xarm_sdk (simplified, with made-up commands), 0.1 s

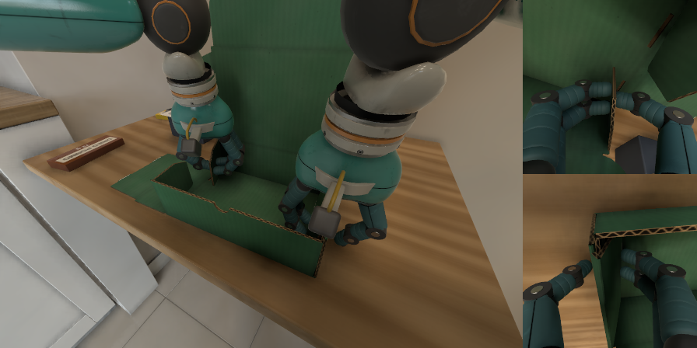R 385 -21 28, 18 4 -98, 23 97 8, 33, tips 0 -30 145, 12 20 148, -12 19 147. L 488 167 28, 24 3 -97, -16 99 -1, 0, tips 0 10 129, 12 -5 130, -12 -5 129. Base. Head 12 35. Camera 194 18 240, 80 17 -57, 21 -98 0
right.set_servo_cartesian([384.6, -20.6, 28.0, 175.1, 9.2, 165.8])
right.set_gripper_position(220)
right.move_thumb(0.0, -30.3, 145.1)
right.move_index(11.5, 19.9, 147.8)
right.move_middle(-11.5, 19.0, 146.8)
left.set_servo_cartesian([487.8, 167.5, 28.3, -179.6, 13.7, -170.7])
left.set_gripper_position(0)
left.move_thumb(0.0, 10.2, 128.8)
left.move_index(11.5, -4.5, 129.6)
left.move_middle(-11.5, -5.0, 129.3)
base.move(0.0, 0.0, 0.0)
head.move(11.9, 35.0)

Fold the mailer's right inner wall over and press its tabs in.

right.set_servo_cartesian([382.9, -22.7, 26.6, 175.3, 8.9, 166.0])
right.set_gripper_position(100)
right.move_thumb(0.0, -18.3, 146.1)
right.move_index(11.5, 10.9, 146.8)
right.move_middle(-11.5, 10.0, 146.8)
left.set_servo_cartesian([488.8, 169.3, 26.0, -179.8, 13.7, -170.6])
left.set_gripper_position(3)
left.move_thumb(0.0, -2.3, 121.5)
left.move_index(11.5, 6.8, 122.0)
left.move_middle(-11.5, 6.1, 122.5)
